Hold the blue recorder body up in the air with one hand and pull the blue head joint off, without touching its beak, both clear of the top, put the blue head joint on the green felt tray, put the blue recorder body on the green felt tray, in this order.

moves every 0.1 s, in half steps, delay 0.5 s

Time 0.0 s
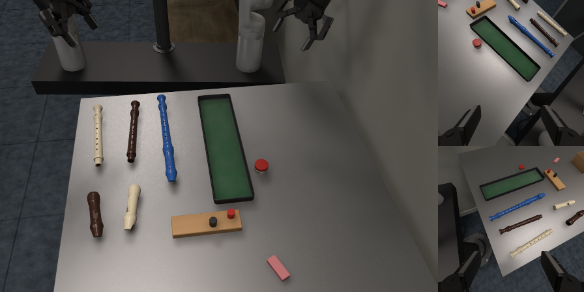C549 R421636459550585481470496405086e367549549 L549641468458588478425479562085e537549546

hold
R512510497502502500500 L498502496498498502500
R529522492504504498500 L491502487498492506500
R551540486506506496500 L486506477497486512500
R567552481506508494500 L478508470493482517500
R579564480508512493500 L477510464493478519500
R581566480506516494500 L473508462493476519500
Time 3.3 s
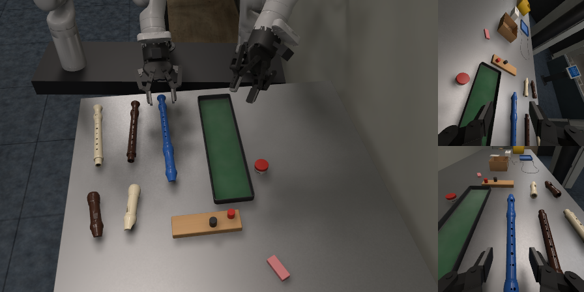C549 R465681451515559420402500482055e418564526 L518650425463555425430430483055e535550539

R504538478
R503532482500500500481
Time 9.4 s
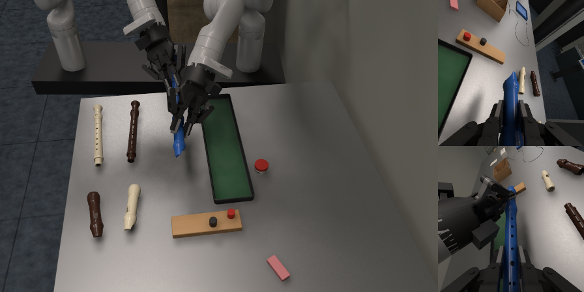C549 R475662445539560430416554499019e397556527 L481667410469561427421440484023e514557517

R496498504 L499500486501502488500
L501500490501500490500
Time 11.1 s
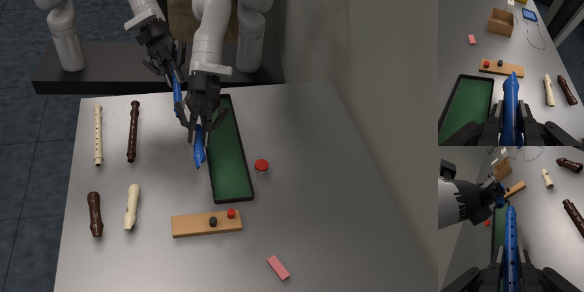C549 R475661450539560430416553498019e396555529 L495667402494567426404476486023e503560518

L506566500e435568467
L504554502e454556471
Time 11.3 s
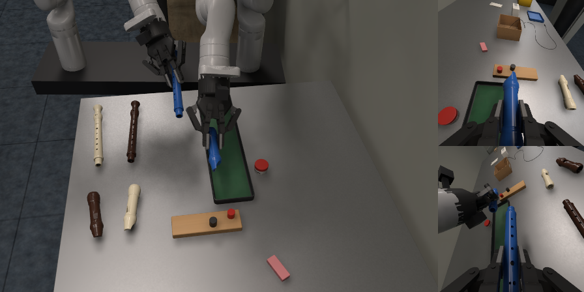C549 R475661450539560430416553498019e396555529 L503670401503565424402488486023e491565517

L500536502e474534480
L500522500e487520487
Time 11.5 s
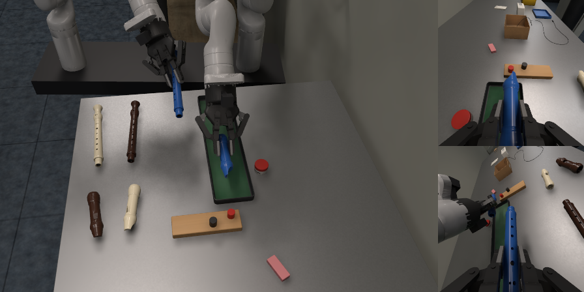C549 R475661450539560430416553498019e396555529 L510677400510563423401498486023e480573513

L500510500500500500500e496508494
Le500502498
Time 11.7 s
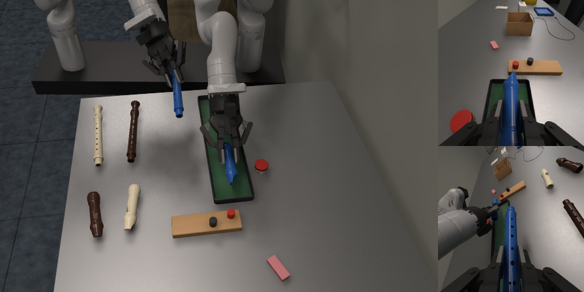C549 R475661450539560430416553498019e396555529 L511685400511563423401500486023e472581509

hold
hold
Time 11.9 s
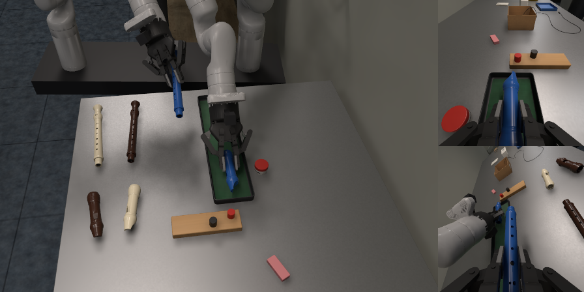C549 R475661450540560430416554498019e396555529 L511690400511563423401500485023e469586507

L500504502500500500514
hold
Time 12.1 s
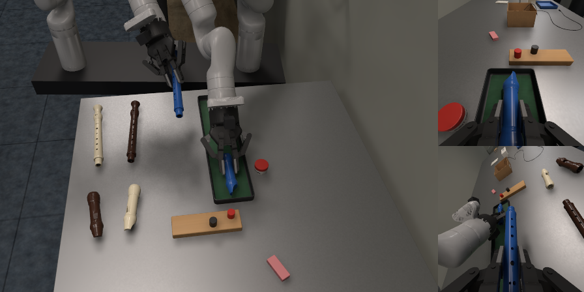C549 R475661450540560430416554498019e396555529 L511692400511563423401500486023e468586507

hold
hold
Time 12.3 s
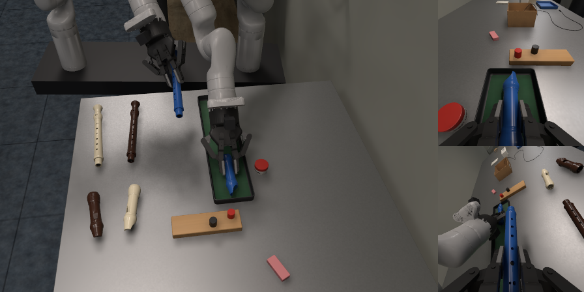C549 R475661450540560430416554498019e396555529 L511692400511563423401500485023e468587506

hold
hold
hold
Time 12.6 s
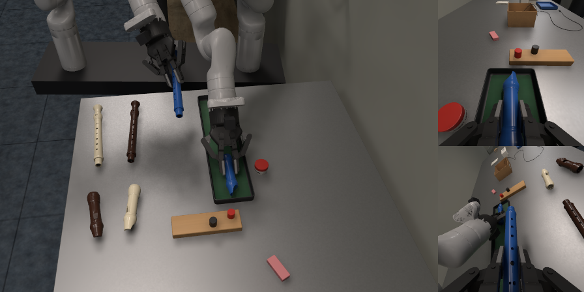C549 R475661450540560430416554498019e396555529 L511692400511562423401500485023e468587506

hold
hold
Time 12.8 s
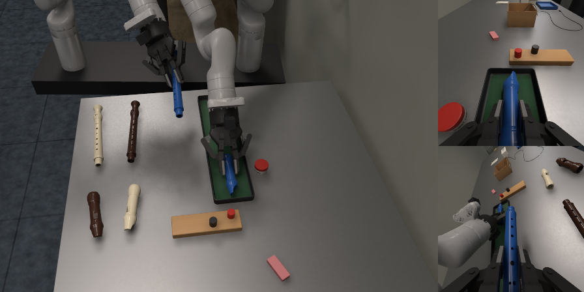C549 R475661450540560430416554498019e396555529 L511692400511563423401500485034e468587506

hold
L500482502
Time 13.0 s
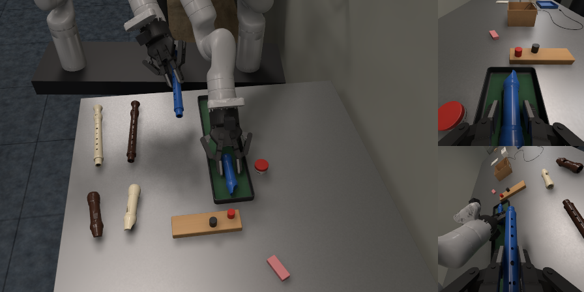C549 R475661450540560430416554498019e396555529 L511692400511563423401500485037e468587506

L500462506
L509444509
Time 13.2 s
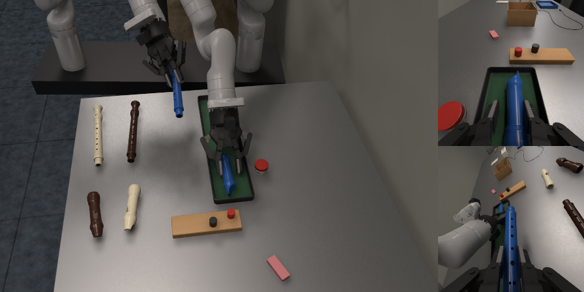C549 R475661450540560430416554498019e396555529 L511692400511563423401500485037e468587506

R502500500 L521436510502500500540e563432531
R514502497496498506500 L543436509500498500540e578430526
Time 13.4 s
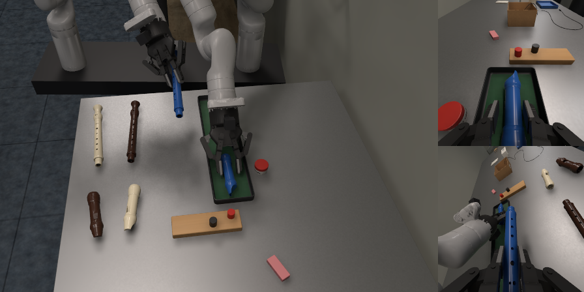C549 R475661450540560430416554498019e396555529 L511692400511563423401500485037e468587506

R528508494495498514500 L559444507500498500540e579442516
R537510491493498519500 L565460507502498500540
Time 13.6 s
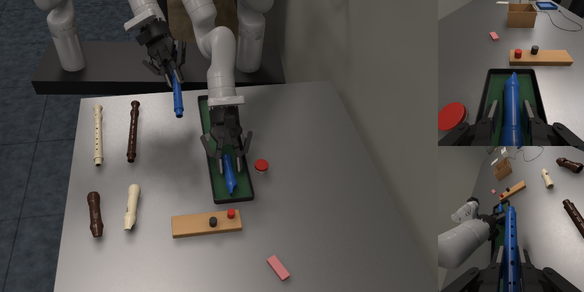C549 R475661450540560430416554498019e396555529 L511689400511562423401500486037e468586507

R539512491492498521500 L560470503500500500540
R541512489492498523500 L562478503500500500540
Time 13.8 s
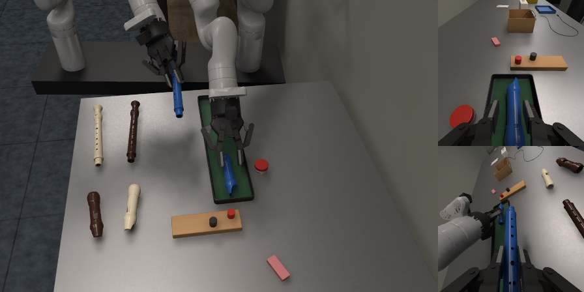C549 R475661450540560430416554498019e396555529 L513681402511563423401500486037e476576513

R547514490492496525500 L570478503500498500529
R553516488490496527500e560538467 L572480502e566476495
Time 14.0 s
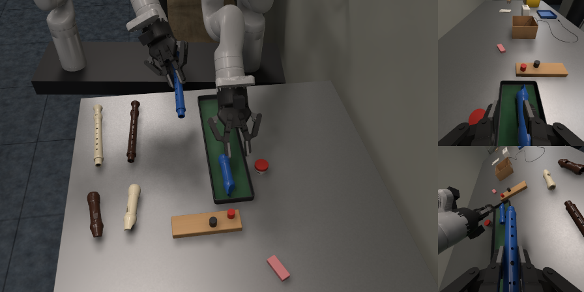C549 R478662449537560430413549496019e400556528 L520675403512563423401500485037e485570515

R557524486488498529500e569548461 L564484503
R557534484488498531500 L556488502500498500500
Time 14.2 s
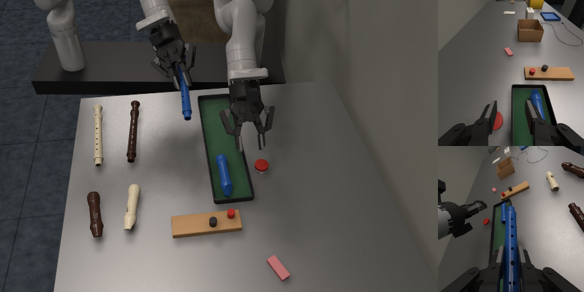C549 R482663448534561428410544494019e402557528 L525672403512563423401500485050e488567515

R553548488490496529500 L532494502
R545560490490496525500
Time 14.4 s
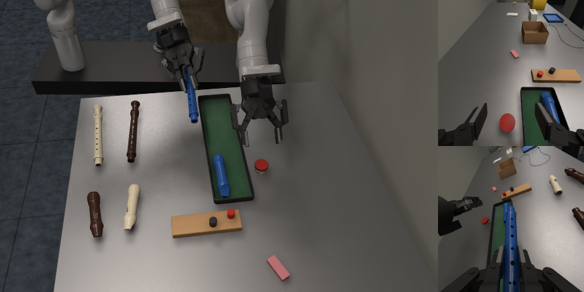C549 R488665447528562427406533491019e411561525 L534669404513563423401500484077e497564514

R534566493491496517500
R520568496495498508500 L500500498
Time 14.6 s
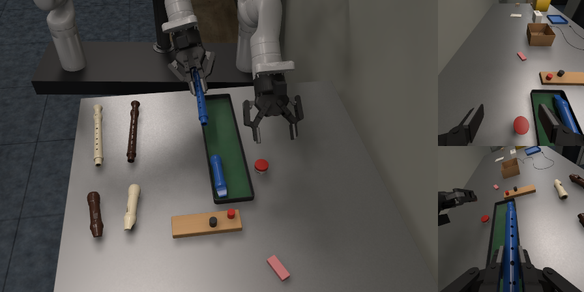C549 R492666446524562425404524490019e415564523 L540667404513563423401500484084e501562514

R508560497
R504552500
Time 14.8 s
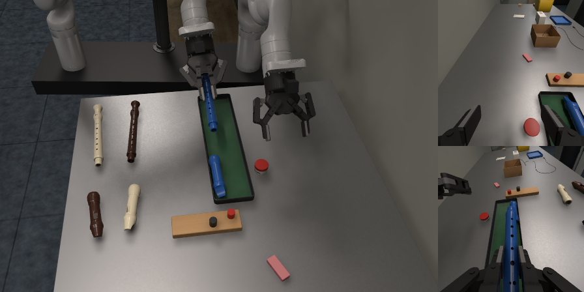C549 R499671444517562423401512488019e423570519 L546666404513563423401500483085e506561514

R502536500
R498522498
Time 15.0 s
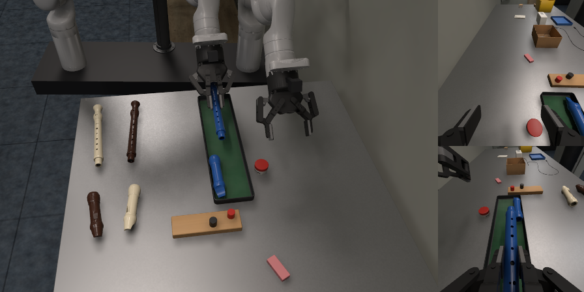C549 R503678443513560421401503486019e432577518 L546666404513563423401500483085e507560514

R498510500
hold
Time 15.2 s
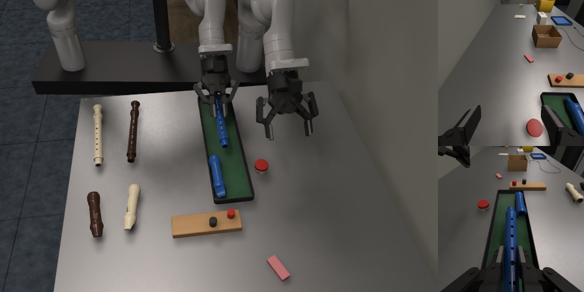C549 R505685442511560420401500486019e438583517 L546666404513563423401500483085e507561514

hold
hold
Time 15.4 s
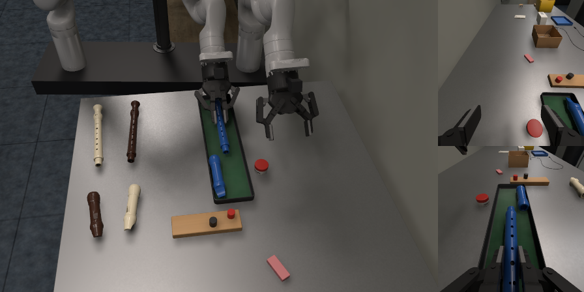C549 R505691443512559420401500486019e442587516 L546666404513563423401500483085e507561514

R500502500500500502515
hold
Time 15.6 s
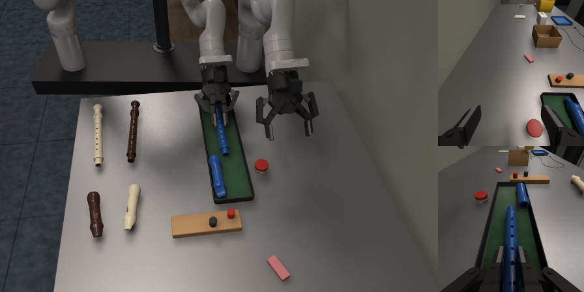C549 R505692442512559420401501486019e443588516 L546666404513563423401500483085e507561514

hold
hold
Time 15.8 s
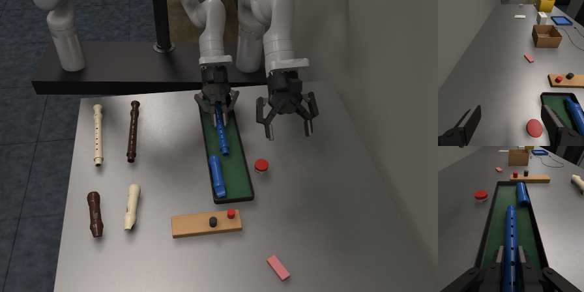C549 R505692442512559420401500486019e443588516 L546666404513563423401500483085e507561514

hold
hold
hold
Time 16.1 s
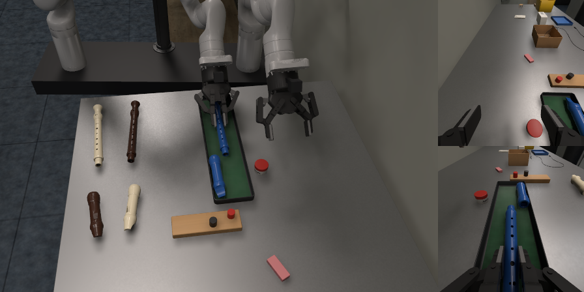C549 R505692442512559420401500486019e443588516 L546666404513563423401500483085e507561514

hold
R500494500
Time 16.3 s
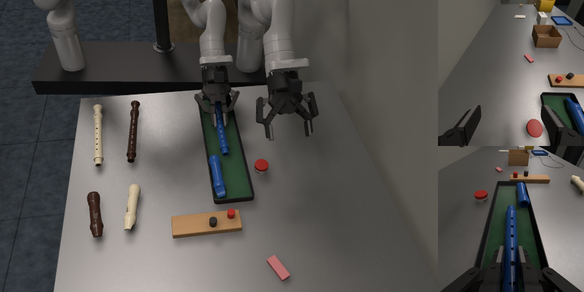C549 R505692442511559420401500486019e443588516 L546666404513563423401500483085e507561514

R498482502
R498466506
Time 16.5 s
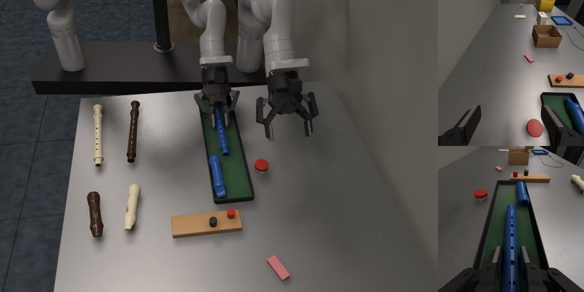C549 R505693443511559420401499486035e443588516 L546666404513563423401500483085e507561514

R497450508
R493438511500500500540
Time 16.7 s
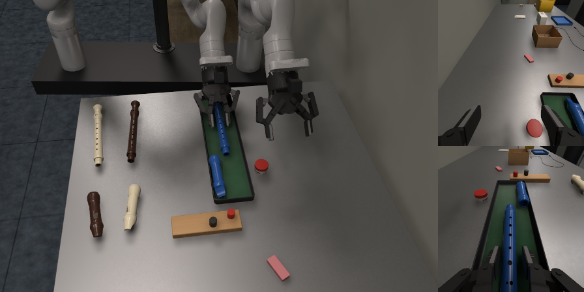C549 R505693442511559420401499486035e443588516 L546666404513563423401500483085e507561514

R485432511502500500540
R479432514502500500540
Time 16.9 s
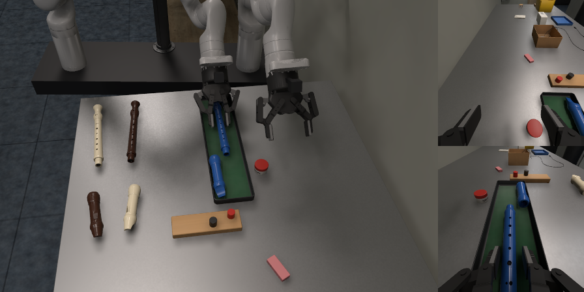C549 R505692442511559420401500486035e443588516 L546666404513563423401500483085e507561514

R473434512500500500540
R469442514500500500540
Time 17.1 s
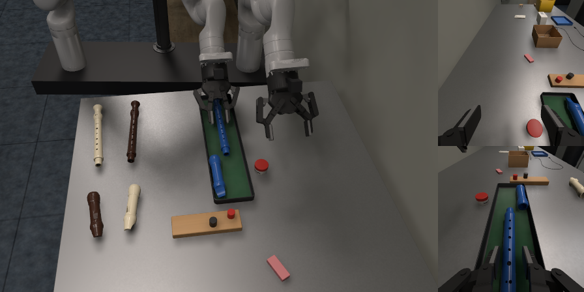C549 R505687443511559420401500486035e440584518 L546666404513563423401500483085e507561514

R471456512500502500540
R479472508
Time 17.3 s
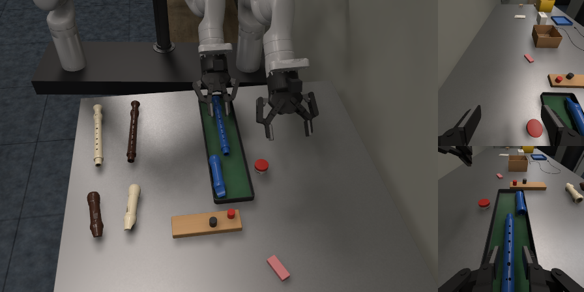C549 R504682444512559420401500485035e438582518 L546666404513563423401500483085e507561514

R488488503
R496496498500500500500
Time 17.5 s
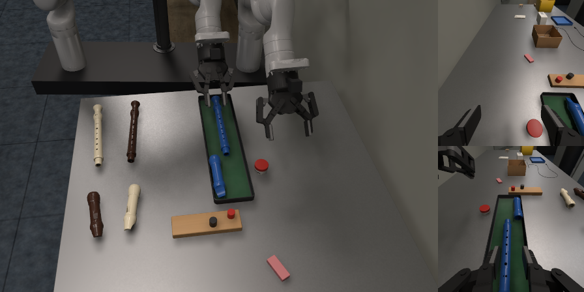C549 R502674446512559420401500485035e433577519 L546666404513563423401500483085e507561514

hold
R500500500
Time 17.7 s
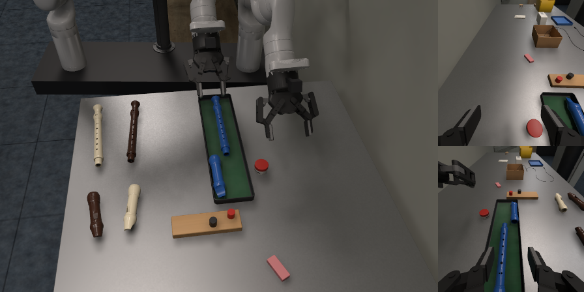C549 R498668447512559420401500485059e427572521 L546666404513563423401500483085e507561514

hold
hold
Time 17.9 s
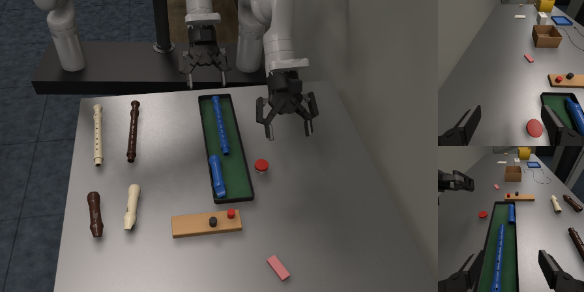C549 R496664449512559420401500485085e425570522 L546666404513563423401500483085e507561514

hold
hold
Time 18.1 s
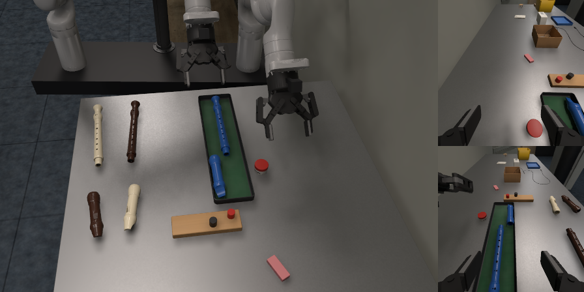C549 R495664448512559420401500485085e424569522 L546666404513563423401500483085e507561514

hold
hold
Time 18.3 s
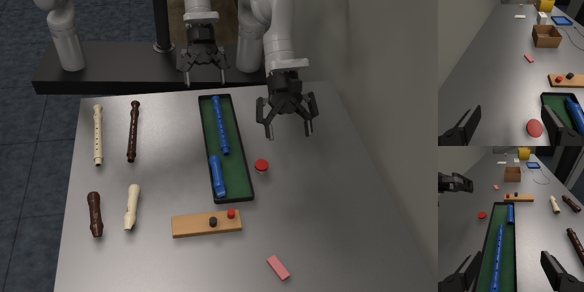C549 R495664448512559420401500485085e424569522 L546666404513563423401500483085e507561514

hold
hold
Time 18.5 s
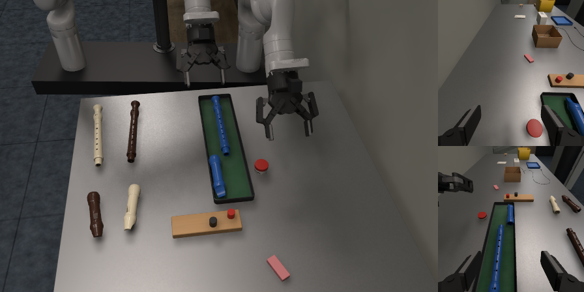C549 R495664448512559420401500485085e424569522 L546666404513563423401500483085e507561514

hold
hold
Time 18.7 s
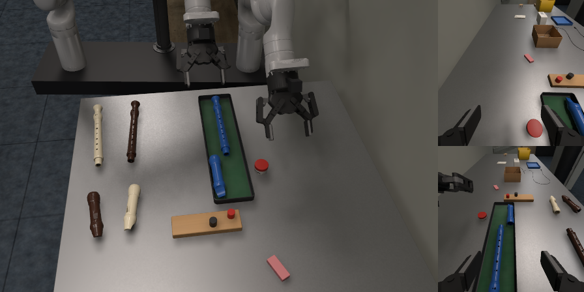C549 R495664448512559420401500485085e424569522 L546666404513563423401500483085e507561514

hold
hold
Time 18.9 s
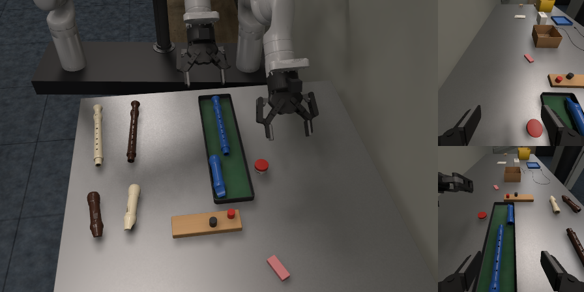C549 R495664448512559420401500485085e424569522 L546666404513563423401500483085e507561514

done
